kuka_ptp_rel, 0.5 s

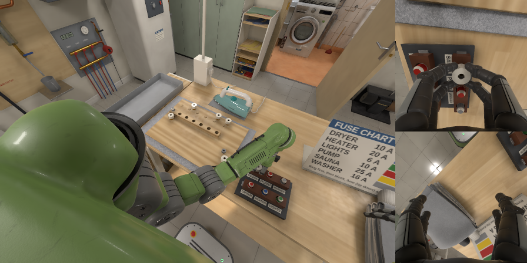R joints 29 -7 88 35 113 156 29, 468 -413 205, 0 1 -100, 58 81 1, 126, tips 18 -74 147, 18 74 147, -18 74 147, -18 -74 147. L joints -24 12 32 65 126 141 -23, 519 3 71, 0 -1 -100, 99 13 0, 11, tips 19 14 145, 18 -14 146, -18 -12 145, -18 13 145. Torso joints 815. Base. Head 37 53. Camera 91 44 768, 48 37 -80, 60 -80 0

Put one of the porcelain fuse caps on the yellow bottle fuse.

L: PTP_REL {A1 0.07, A2 -3.46, A3 8.16, A4 -6.77, A5 2.98, A6 -4.05, A7 -53.18}
L: GRIP(0.2)
L: SET_thumb({thumb_x -0.2, thumb_y 1.1, thumb_z 0.1})
